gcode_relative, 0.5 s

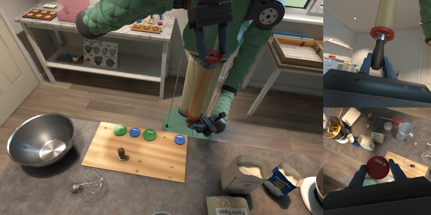R 700 64 542, 32 36 -87, 74 -67 -1, 61. L 698 61 203, 63 -55 54, -66 -75 0, 28. Camera 1187 85 824, -63 -20 -75, -37 93 5

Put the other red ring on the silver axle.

T1 G91 G1 X0.2 Y-0.7 Z-7.5 A0.0 B0.0 C0.0 S50.6
T2 G91 G1 X0.3 Y0.2 Z-0.2 A0.0 B0.0 C0.0 S0.0
